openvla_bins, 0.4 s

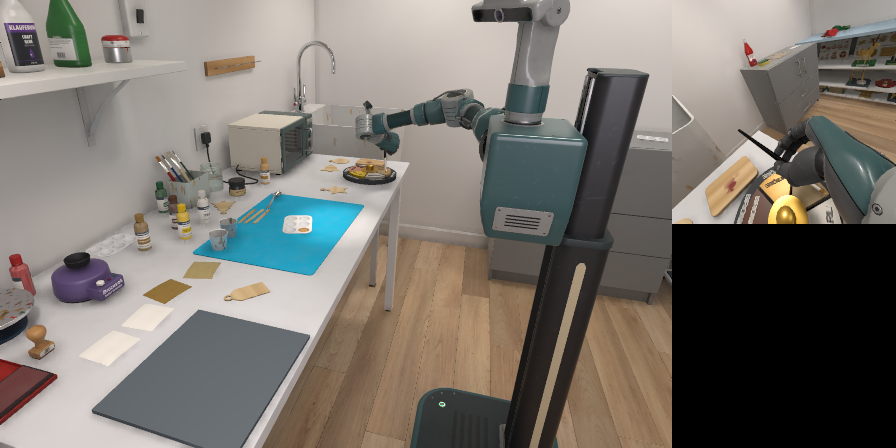R 191 -295 1724, -7 27 96, 100 -3 8, 4, tips 15 37 124, 24 56 125, 6 56 125, -10 43 56, -22 42 51. Base. Camera 554, 1 -91 -41

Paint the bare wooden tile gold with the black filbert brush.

126 120 147 128 128 128 0 128 128 128 128 128 128 128 128 128 128 128 128 128 128 128 128 128 128
